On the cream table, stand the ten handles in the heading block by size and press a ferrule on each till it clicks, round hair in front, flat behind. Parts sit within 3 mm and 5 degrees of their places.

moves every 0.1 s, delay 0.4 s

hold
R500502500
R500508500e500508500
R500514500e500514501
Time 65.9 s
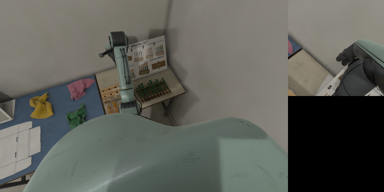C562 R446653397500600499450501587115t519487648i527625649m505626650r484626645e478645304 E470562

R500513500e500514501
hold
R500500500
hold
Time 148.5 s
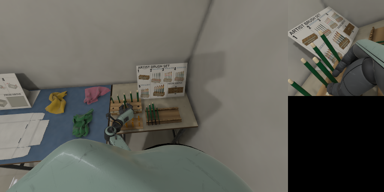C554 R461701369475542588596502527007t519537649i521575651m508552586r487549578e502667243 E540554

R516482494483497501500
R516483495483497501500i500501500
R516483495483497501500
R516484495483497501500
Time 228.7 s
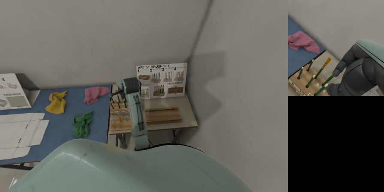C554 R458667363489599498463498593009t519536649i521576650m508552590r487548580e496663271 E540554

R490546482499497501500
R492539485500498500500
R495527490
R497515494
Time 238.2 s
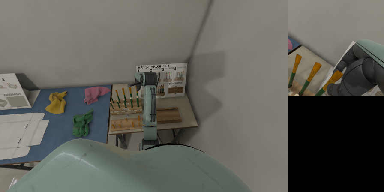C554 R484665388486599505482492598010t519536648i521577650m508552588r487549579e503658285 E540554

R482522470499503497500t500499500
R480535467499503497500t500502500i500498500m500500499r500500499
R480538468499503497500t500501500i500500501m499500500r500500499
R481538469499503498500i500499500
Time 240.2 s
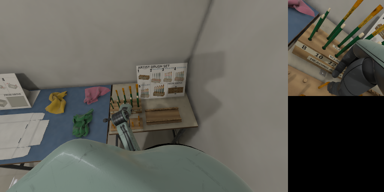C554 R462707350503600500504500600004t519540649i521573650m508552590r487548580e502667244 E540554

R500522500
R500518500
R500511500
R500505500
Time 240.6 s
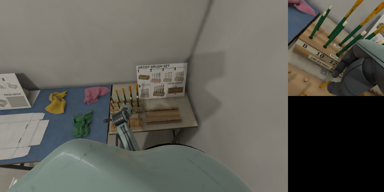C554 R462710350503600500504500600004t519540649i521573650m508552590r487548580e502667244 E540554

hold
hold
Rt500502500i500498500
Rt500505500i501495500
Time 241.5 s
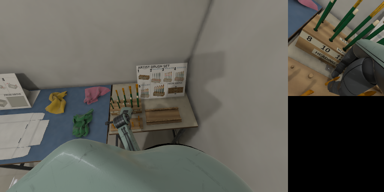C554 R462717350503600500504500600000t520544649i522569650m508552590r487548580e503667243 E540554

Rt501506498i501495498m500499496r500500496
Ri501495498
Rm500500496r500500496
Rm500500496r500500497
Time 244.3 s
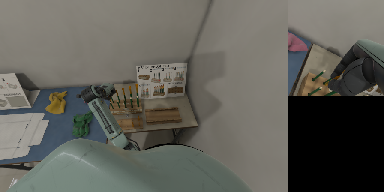C554 R435674370504600505517494598000t519545648i522566650m508553579r487550570e478658275 E540554

R500508499
R500507500
R500506500
R500504499
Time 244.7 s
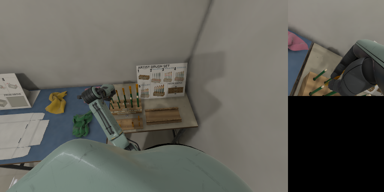C554 R435677370504600505517495598000t519545648i522566650m508553579r487550570e479659274 E540554

hold
hold
hold
R501502501
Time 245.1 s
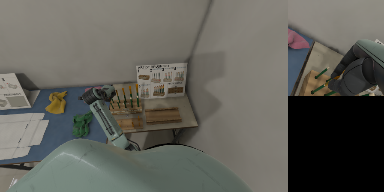C554 R435679369504600504517495598000t519545648i522566650m508553579r487550570e479659273 E540554

R501504502
R501504501
R501503500
hold
R500502500
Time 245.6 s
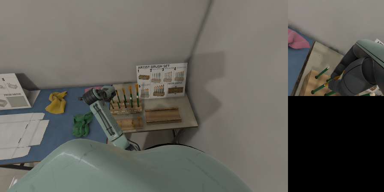C554 R435680370504600504517495598000t519545648i522566650m508553579r487550570e480659273 E540554

hold
hold
R500500500
hold
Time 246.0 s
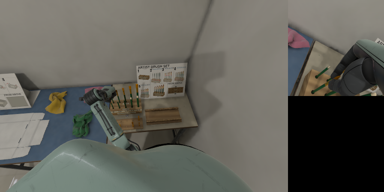C554 R435681370504600504517495598000t519545648i522566650m508553579r487550570e480659273 E540554

hold
hold
R500500500
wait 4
Rt500502499i500498499
Rt500499500i500501500
hold
Rt500499500
Ri500501500
Rt501498500i500502500
Rt500496500i499504500
Ri499505500m500500502r500499502
Rt500498500m500499506r500499505
Rm500499506r500499507
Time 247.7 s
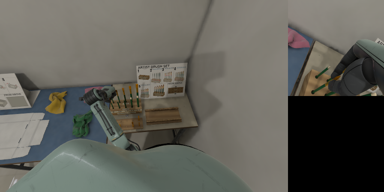C554 R435681370504600504517495598000t519543648i522568650m508553579r487550570e480659273 E540554

R500495500m500500506r500499506
R500488500m500500503r500499504
R500476500m500500503
R500464500499499500500m500500502r500500502
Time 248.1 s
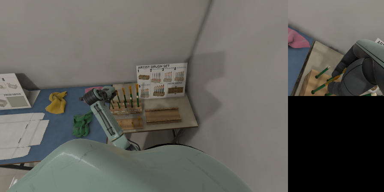C554 R435681370504600504517495598004t519540648i521572650m508552583r487549574e480659273 E540554

R503469494499495500500
R508488485499491499500
R512510476499490499500
R514528472498490500500
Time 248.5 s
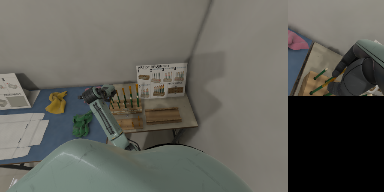C554 R435673370504600504516495599004t519540648i521573650m508552588r487548579e477657276 E540554

R515538471498491500500
R514541471499492500500
R514541471499492500500
R514541471499491500500
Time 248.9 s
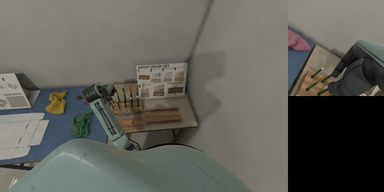C554 R439671362504600504504496600004t519540648i521573650m508552589r487548580e484662268 E540554

R514540471499491500500
R514539472499492500500
R511532477499494500500
R507522484499496500500
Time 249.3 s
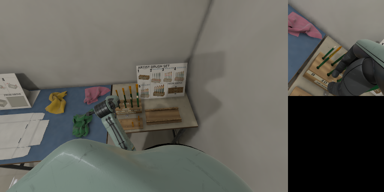C554 R445689349504600502490498600004t519540648i521573650m508552589r487548580e497667251 E540554

R504512492500497500500
hold
R501501500
hold
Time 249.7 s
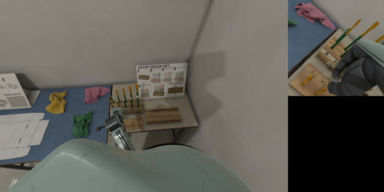C554 R450705338504600501479500598004t519540648i521573650m508552589r487548580e505667238 E540554

hold
R500503500
R499509500
R500517500
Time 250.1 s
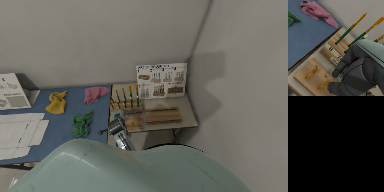C554 R451707337504600501477500597004t519540648i521573650m508552589r487548580e506667237 E540554

R500522500
R500520500
R500514499
R500507499
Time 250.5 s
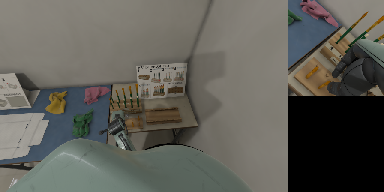C554 R451709337504600501477500597004t519540648i521573650m508552589r487548580e507667237 E540554

hold
hold
Rt500501500i500498500
Rt500504500i500495500
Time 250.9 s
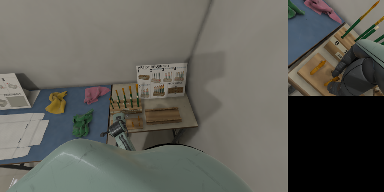C554 R451717337504600501477500597004t519540648i521573650m508552589r487548580e507667236 E540554

hold
Rt500504500i501495500
Rt500503500i501495500
Rt500503500i501495500
Rt500504500i500496500
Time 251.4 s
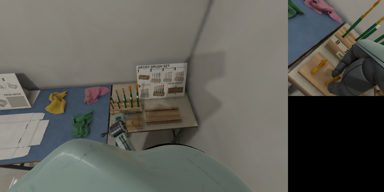C554 R451717337504600501478500597000t519542648i521570650m508552589r487548580e507667236 E540554

Rt500502500i500497499r500500499
R500501500t501505498i501494497m500500497r500500497
Rm500500496r500500496
Rt501507498i501493498m500500496r500500496
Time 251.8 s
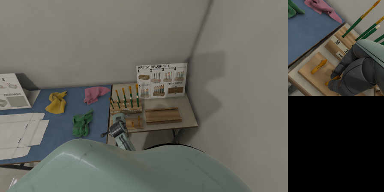C554 R451717337504600501478500597000t520545649i522565651m508552589r487548580e507667236 E540554

Rm500500496r500500496
Rm500500496r500500497
Rm500500496r500501497
hold
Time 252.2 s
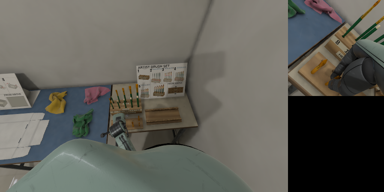C554 R451717337504600501478500597000t520546648i522564650m508552586r487548576e507667236 E540554

R500498500m500501498r500501498
R500491500
R500482502
R498471506500501500500
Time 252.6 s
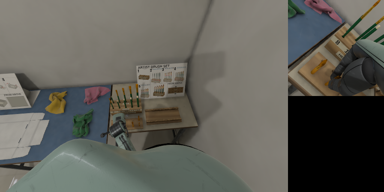C554 R451717337504600501478500597000t519546649i522564650m508552581r487549572e507667236 E540554

R496461511
R494455516500501500500
R493453519
R492453521500502500500
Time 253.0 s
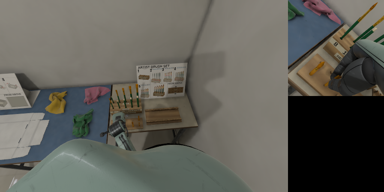C554 R451712338504600501478499597000t519546649i522564651m508553580r487550571e506667237 E540554

R491453523500503500500
R490454525500504500500
R490456527501504500500
R489459530501505500500
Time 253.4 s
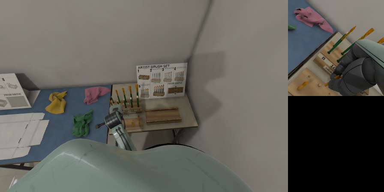C554 R448692345503600502479499598000t519546649i522564651m508553579r487550571e499667249 E540554

R488464534501507500500
R485477540502508500500
R483494543502507500500
R484513540502505500500
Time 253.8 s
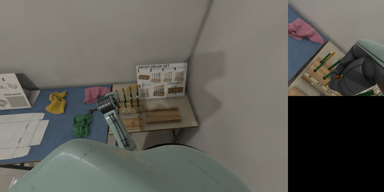C554 R444672356503600503485498599000t519546649i522564651m508553579r487550571e488663267 E540554

R488525534502504501500
R492525523502502501500
R495517513
R498509505
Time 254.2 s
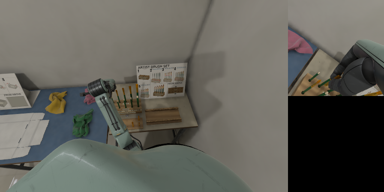C554 R437665374503600504496496600000t519546649i522564651m508553579r487550571e479656281 E540554

hold
hold
hold
R501505499501500501500
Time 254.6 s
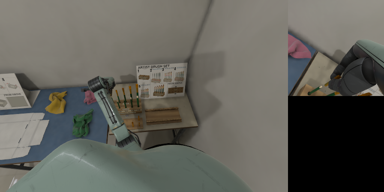C554 R434674383503600505499495600000t519546649i522564651m508553579r487550571e478655283 E540554

R501509499502500501500
R501509499
R501507499
R501507499
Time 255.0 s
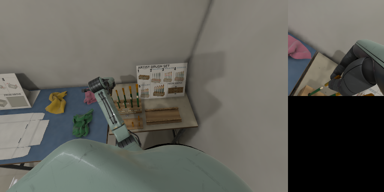C554 R434674383502600506499494600000t519546649i522564651m508553579r487550571e478655282 E540554

R500507500
hold
hold
R500500499
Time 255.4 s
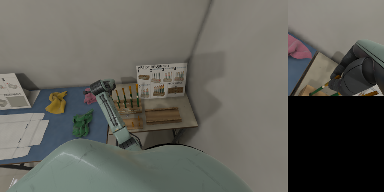C554 R434678383502600507499493600000t519546649i522564651m508553579r487550571e480656280 E540554

R500497499
R500494500
R500492500
hold
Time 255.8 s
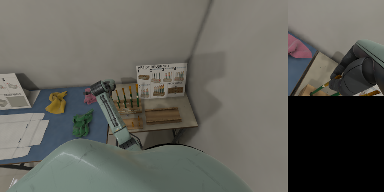C554 R434678383502600508499492600000t519546648i522564651m508553579r487550571e480657281 E540554

R500498500
hold
hold
R500502500501499500500
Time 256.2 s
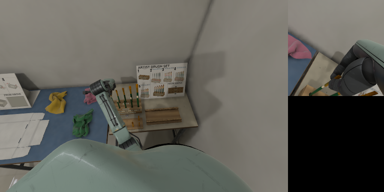C554 R434676383502600507499493600000t519546649i522564651m508553579r487550571e479656281 E540554

R499505500502498500500
R499506499
R500506500
R500505500501500500500
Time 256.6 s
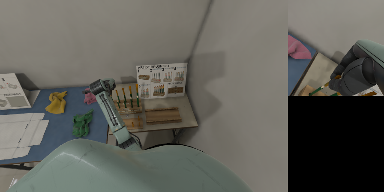C554 R434676383502600507499493600000t519546649i522564651m508553579r487550571e479656281 E540554

R500504500
R500504500
hold
hold
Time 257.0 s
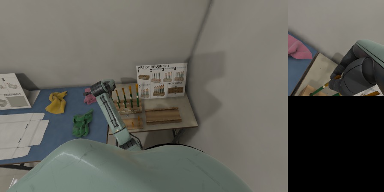C554 R434678383502600509497491600000t519546649i522564651m508553579r487550571e480657279 E540554

R500500499
R500497499
R500494500
R500492500
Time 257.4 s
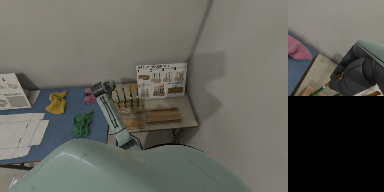C554 R434678383501599510497490599000t519547648i522564651m508553579r487550571e480657279 E540554

hold
R500498500
hold
hold
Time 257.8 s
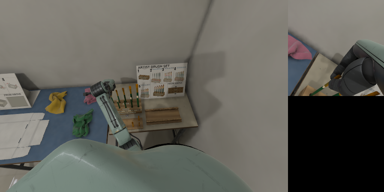C554 R434677383502599510497490599000t519546649i522564651m508553579r487550571e480657280 E540554

R501502499501500500500
R501505499502500500500
R501506499502500500500
R500505500
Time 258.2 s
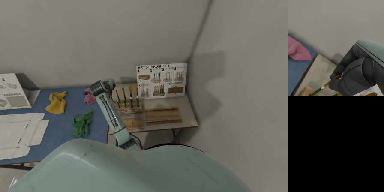C554 R434676383502600510497490599000t519546649i522564651m508553579r487550571e480657280 E540554

R500505500
R500505499
R500504499
hold
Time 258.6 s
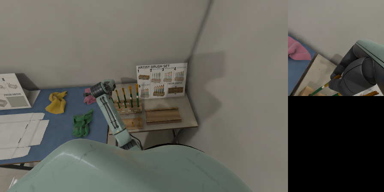C554 R434678383502599512497488599000t519546649i522564651m508553579r487550571e481658278 E540554

hold
R500500500
R500497500
R500494500
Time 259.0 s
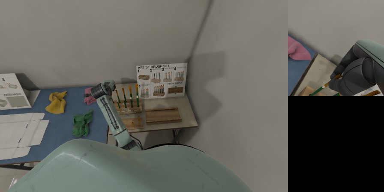C554 R434678383502599513497488599000t519547648i522564651m508553579r487550571e481658278 E540554

R500492500
hold
hold
R500500500
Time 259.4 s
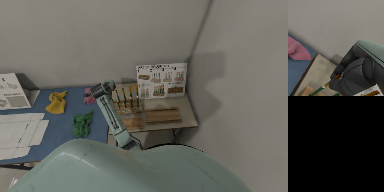C554 R434678383502599512497488599000t519546649i522564651m508553579r487550571e481658278 E540554

hold
hold
R500501499
R499504498501500500500
R499505498t503506498m500500499r500501499
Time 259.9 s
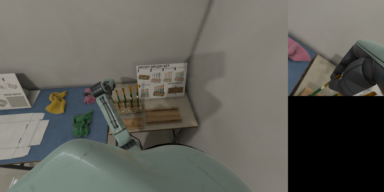C554 R434676383502599512497488599000t519546649i522564651m508553579r487550571e480657279 E540554

R499505499
R500505500
R500505500
hold
hold
